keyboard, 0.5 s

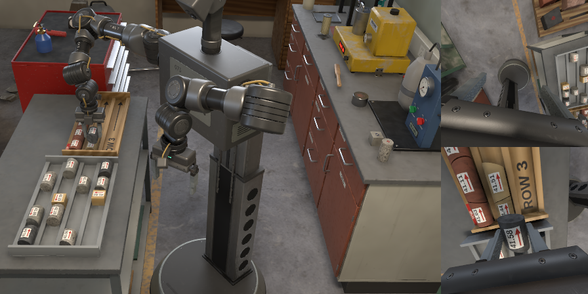R -467 1181 1592, 0 100 0, 100 0 4, 47. L -82 886 988, 0 100 0, -88 0 48, 110. Base. Camera 2128, 3 61 79, 100 -5 0

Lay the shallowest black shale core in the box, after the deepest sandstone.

R> a21 f9 w129 x18
